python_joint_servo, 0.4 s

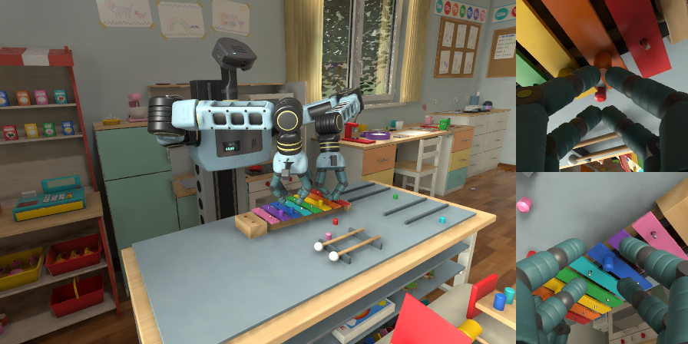R joints 107 21 -103 73 -58 87 3, 503 -49 126, -19 18 -97, -69 -72 0, 25, tips 18 -21 131, 19 20 131, -19 20 131, -19 -20 131. L joints 114 45 -113 115 -86 67 128, 471 127 77, 22 -12 -97, 50 87 0, 2, tips 18 10 130, 19 -9 131, -19 -7 130, -19 7 131. Torso joints 541. Base. Camera 1059 -470 390, -83 48 -27, 51 86 -4
right.servo_j([1.863, 0.359, -1.789, 1.274, -1.016, 1.523, 0.061])
right.gripper.move(0.025)
right.move_thumb(0.018, -0.021, 0.131)
right.move_index(0.019, 0.020, 0.131)
right.move_middle(-0.019, 0.020, 0.131)
right.move_ring(-0.019, -0.020, 0.131)
left.servo_j([1.992, 0.791, -1.967, 2.002, -1.500, 1.170, 2.227])
left.gripper.move(0.002)
left.move_thumb(0.018, 0.010, 0.130)
left.move_index(0.019, -0.009, 0.131)
left.move_middle(-0.019, -0.007, 0.130)
left.move_ring(-0.019, 0.007, 0.131)
torso.move(0.541)
base.move(0.000, 0.000, 0.000)

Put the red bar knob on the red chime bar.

right.servo_j([1.912, 0.371, -1.835, 1.361, -1.009, 1.368, 0.539])
left.servo_j([2.015, 0.840, -1.969, 1.940, -1.516, 1.194, 2.268])
left.gripper.move(0.023)
left.move_thumb(0.018, 0.020, 0.131)
left.move_index(0.019, -0.019, 0.131)
left.move_middle(-0.019, -0.020, 0.130)
left.move_ring(-0.019, 0.020, 0.130)
